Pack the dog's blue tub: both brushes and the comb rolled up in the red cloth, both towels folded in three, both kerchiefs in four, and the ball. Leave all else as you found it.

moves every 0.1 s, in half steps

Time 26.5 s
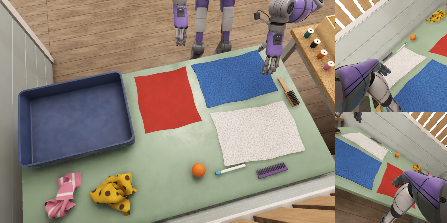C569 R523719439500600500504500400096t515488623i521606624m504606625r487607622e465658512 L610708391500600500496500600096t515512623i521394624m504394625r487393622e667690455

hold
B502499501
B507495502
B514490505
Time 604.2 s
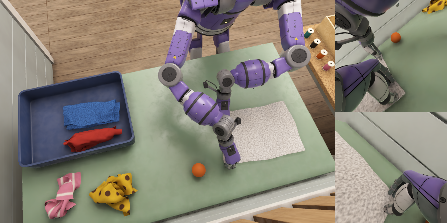C569 R573756293500600500543500410027t515524625i521566626m504566625r487567621e508699367 L563756341500600499494501600026t515474624i521433625m504434625r488435622e635693383

R498508504t500507500i500494500m500495500r500496500 L502506496t500496500i500505500m500505500r500506500
R498508504t500508499i500494500m500495500r500495500 L502506496t500496500i500505500m500505500r500506500
Rt500506499i500493500m500495500r500495500 L502506496t500495500i500505500m500505500r500506499
R497508502t500503499i500493500m500495500r500495500 Lt500495500i500506500m500505500r500506499
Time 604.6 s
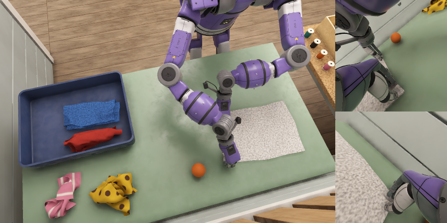C569 R573756294500600500543500410017t515527625i521559626m504560625r487561621e507699367 L564756340500600499494501600018t515470624i521437626m504438625r488443622e635693383

R498508504i500493499m500495500r500495500 L503508498t500495500i500506500m500505500r500506500
R498508504i500492499m500495500r500495500 L502508496t500495500i500507499m500505500
R498508504i500493499m500495500r500495500 Lt500495500i500508499m500506500r500505500
R498508504i500494499m500495500r500495500 L502508499t500495500i500507499m500505500r500505500
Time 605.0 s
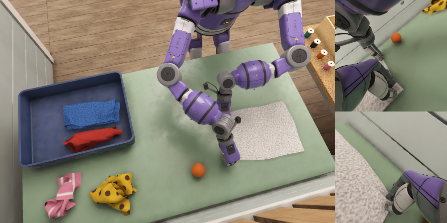C569 R572756295500600500543500410009t515528625i521551626m504554625r487555622e507699367 L564756340500600499494501600008t515466625i521442626m504443626r488448622e635693382

R498508504i500495499m500495500r500495500 L502508499t500494500i500507500m500506500r500505500
R498508504m500495500r500495500 L502508499t500494499i500507499m500506499
R498508504t500503500i500499500m500499500r500495500 L503508498t500497499i500509498m500501499
Rt501515496i499494497m500497498 Lt501489497i499508497m500504498
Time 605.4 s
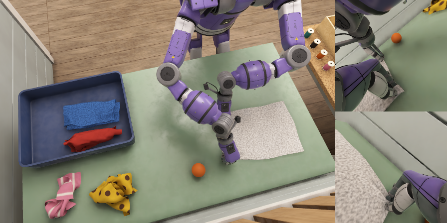C569 R572756295500600500543500410005t515529625i521547625m504549626r487549622e506699367 L564756339500600499494501600004t515466626i522447626m504447626r488453622e635693382

Rt503527491i498488494m501494496 Lt502477492i498513495m500506497
Rt504534486i498483491m501491495 Lt504467486i498518492m501509496
Rt503531487i496484492 Lt504465484i498520491m501509496
R500506500i494485493
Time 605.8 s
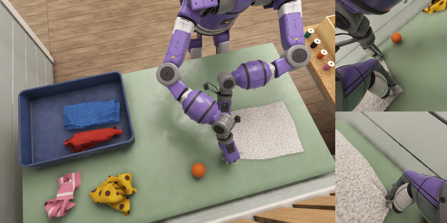C569 R572756296500600500543500410000t515534624i522547625m505547624r487547622e506699368 L564756339500600499494501600000t515463625i521448626m505448625r488453622e635693383

Rt503530487i496483492
Rt504531486i497482491m500492496 Lm500510495
hold
Rt504532486i497483491m501492496
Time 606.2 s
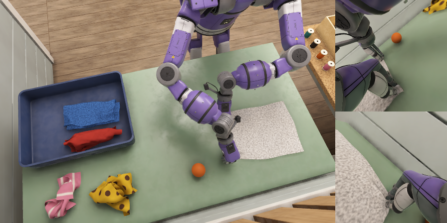C569 R572756296500600500543500410000t514534624i521547624m504546624r487547622e506699368 L564756339500600499494501600000t515463625i522448626m503448625r488453622e635693383

hold
hold
hold
R503496501499500503500m497491496 L504498499501502502500
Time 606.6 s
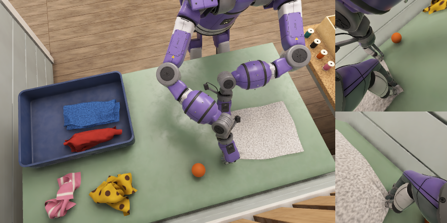C569 R572756296500600500543500410000t516534624i521547625m507548625r487547622e506699368 L564756339500600499494501600000t515463625i522448626m503448625r488453622e635693383

R506486501498500504500 L508488502498500504500
R508480502498500504500 L508480502496500505500
R508476502498500504500 L508476502496500505500t504466484
R508476502497500507500 L507476503496500505500
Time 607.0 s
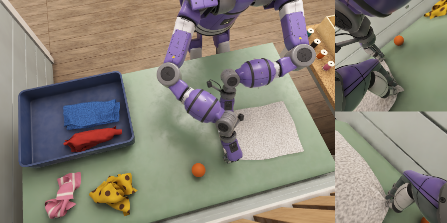C569 R573751296496600498543500409000t515535624i522548625m503545624r487547622e506698367 L566751339496600497494503600000t516462625i522448626m503450625r488453622e639692383

R508476502 L508476502499500506500
R508476502498500504500 L508478502499500506500t503465483i497522490m501509496
R507478500498500504500 L508478502498500504500
R506488501498500504500 L506486501
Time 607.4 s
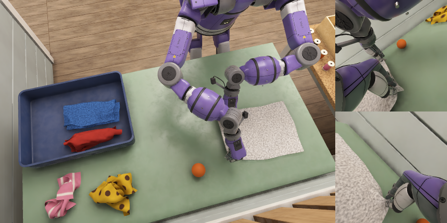C569 R575747296494600496543500410000t515535624i522548625m503545624r487547622e508696365 L567747340493600496494504600000t515462625i521448626m503451625r488453622e643691383

R501496502
L500500500500500500500
hold
hold
R516490502497500509500 L515490504493500512500
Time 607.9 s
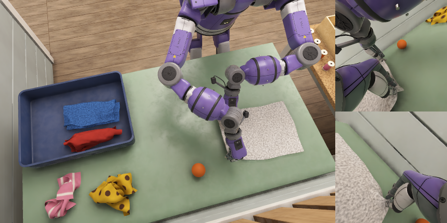C569 R575746296493600496543500410000t515535624i522548625m503545624r487547622e508695365 L567746340492600495494504600000t515462625i521448626m503451625r488453622e644690383

R531480506491500518500 L532480508487498521500
R542474508488498522500 L540476509487498523500
R539476508488498522500e545482481 L540478509486498526500e573508533
R536480507488498522500e548482485 L538484510486498526500e571510537
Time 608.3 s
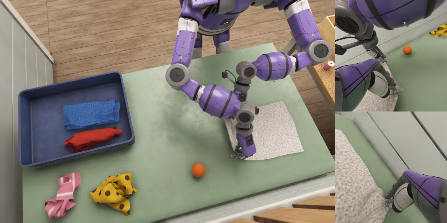C569 R582741297478597489543499410000t515535624i522548625m503545624r487547622e516693362 L574741341476596485491513599000t515462625i521448626m503451625r488453622e658692388

R537486509490498524500e552488487 L538488510485498525500
R539490508490498524500e555492489 L539490508485498525500
R538490506488498522500t503531486e554492490 L539492508488496525500
R536492507488498522500e553492493 L537494509488496525500
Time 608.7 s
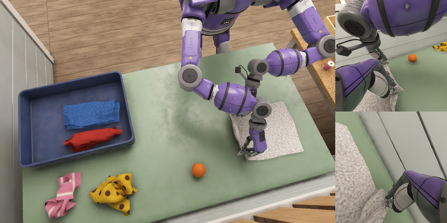C569 R589738298462590480545500411000t516535624i522548625m503545624r487547622e527691359 L582738342459588475486521597000t515462625i521447626m503451625r488453622e672696398

R537496509490498524500 L537496509486496526500
R537498509490496524500 L537498509485496525500
R534502508488496522500 L537502509487496523500
R533506506490496521500 L534506508488494525500
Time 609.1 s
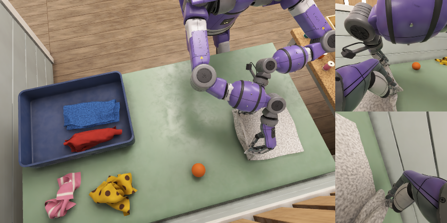C569 R597738300447580472547500412000t516535624i522548625m503545624r487547622e539690359 L590737344445576465479528594000t515462625i521447626m503451625r488453622e682702411

R533512506491496523500 L534514508488494525500
R533516506490496524500 L534518508486494526500e520532561
R533520506488496522500 L533520506488494525500
R533524506490496521500 L532524508488494525500
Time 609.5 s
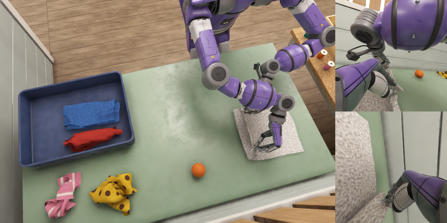C569 R603740301437569466549502413000t516536624i522548625m503545624r487547622e552691361 L596740345435562457470531590000t515462625i521447626m503451625r488453622e686709424

R533528506491496523500 L532530508489492527500
R532532508491494523500e561526533 L532534508489492527500
R528532505492494517500e552528535 L529534507490494521500
R517522503495496511500e532516522 L516524506493496512500e487528538
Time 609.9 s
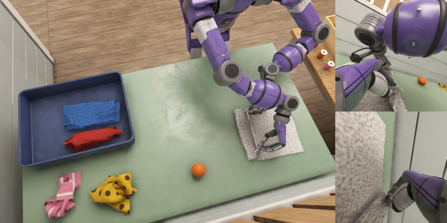C569 R610746302427555459551505414000t516536624i522548625m503545624r487547622e566696368 L604746346426544449459531586000t515461625i521447626m503451625r488453622e685717437

L504508502e492516517
hold
hold
hold
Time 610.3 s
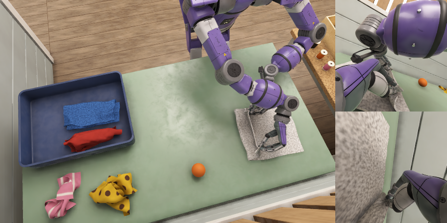C569 R611747302426553458552505415000t516536624i522548625m503545624r487547622e567696369 L604747346426542448458532585000t515461625i521447626m503451625r488453622e684719439

R504500502t503530487 L504498502t504466484r500499500
R508498502t502520492i498491495m501500498r499506501 L508498504t503477490i499514494m501501498r499493501e503502512
R511498502t500501498i499509500m501515501r499517501 L511498505t501500498i500496499m501488501r499486501e502504518
R511496502t499487500i500520501m500521501r499521501 L511496505t500516499i499484499m501484500r499475501e501502516
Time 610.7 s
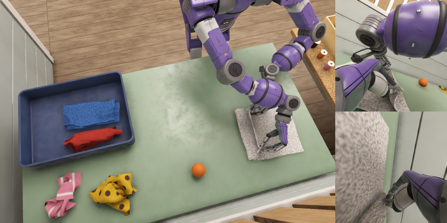C569 R612747302426553458552505415000t515537623i521552625m503550624r486554622e568696370 L605747347426542448458531585000t515460624i522444627m503447625r487446623e685720441

R511496502t500483501i500521500m501522501r501513499 L511496505t500520500i498484498m501481500r500483500e502500518
R514498503t500485501i500516499m501515500r501510499 L512498507i499485499m501486501r501491499e502502518
R515498504501500497500t500494501i500506500m501507500 L514498507t500506501i500494500m500493501r501497499e505500518
R518498505i500501500m500502500 L516498509t500501500e506498520
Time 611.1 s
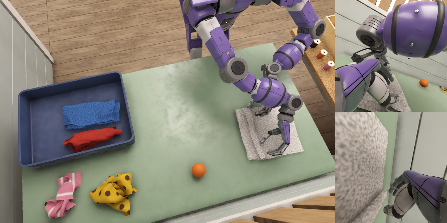C569 R615746303427553458552505415037t515521624i521573625m504572625r487571622e571696371 L608746349426542448458532585037t515479624i521427625m504428626r487429622e685720445

R519496504501500494500t500501500 L516496509e505498521
R521498505501498494500t500501500 L517496508i500501500e505498521
R518496505500498493500 L518498509e505498521
R517494503502498492500 L518496509502502499500e508494519
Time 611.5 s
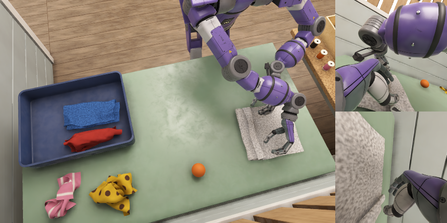C569 R619746304429557458553503415036t515521624i521572625m504572625r487572622e574695373 L612746351426542448458531585036t515479624i521428625m504428626r488428622e686719450

R518488502504500485500 L524492510504502492500e523474509
R518484502507504478500 L528488513506504484500e537452497
R516480502511506473500 L529486511510506476500
R513476501513506472500 L527484511514508471500
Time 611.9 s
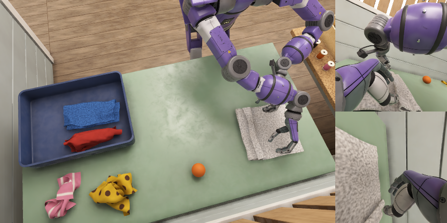C569 R623743305438569462551500414036t515521624i521572625m504572625r487572622e572693371 L618744353430552452464532588036t515479624i521428625m504428626r488428622e693710449

R509476499514506471500 L524484510515508468500
R508480497513506472500e475484481 L521486510514508471500
R503486498508504483500 L513492505509506482500
hold
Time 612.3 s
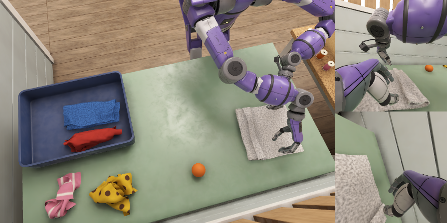C569 R625739305450582471548498412036t515521624i521572625m504572625r487572622e568690367 L622742355439569461474530592036t515479624i521428625m504428626r488428622e699698445

hold
hold
R489502498502510492500 L483498490504508492500
R477504498505520482500e478498488 L468498481508518483500
